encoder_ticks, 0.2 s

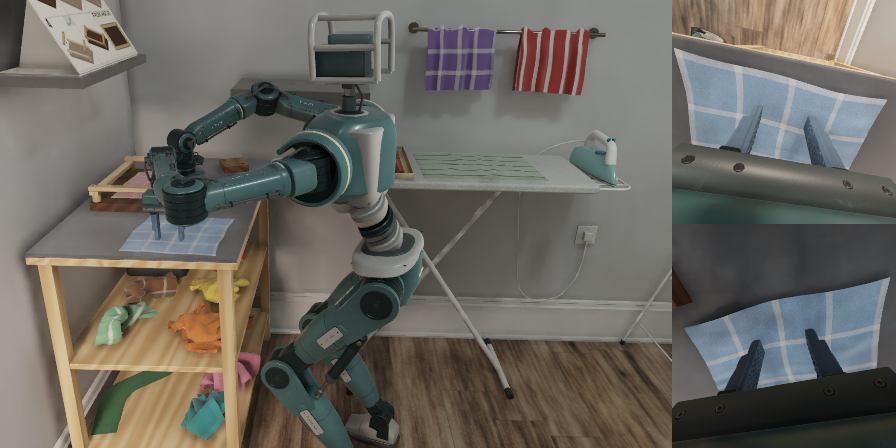R joints 107 -10 -117 64 -61 72 141, 475 99 35, 0 0 -100, -97 -25 0, 51. L joints 85 58 -85 110 88 -91 -23, 430 258 33, 0 0 -100, 96 27 0, 52. Torso joints 294. Base. Camera -397 1448 660, 27 -88 -39, -95 -31 3
3264,1931,715,2782,1359,2867,3653,51,3010,2712,1084,3305,3045,1010,1790,52,294,0,0,2048

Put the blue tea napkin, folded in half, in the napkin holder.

3256,1929,710,2781,1354,2860,3655,51,3001,2712,1080,3304,3036,1018,1790,52,294,0,0,2048
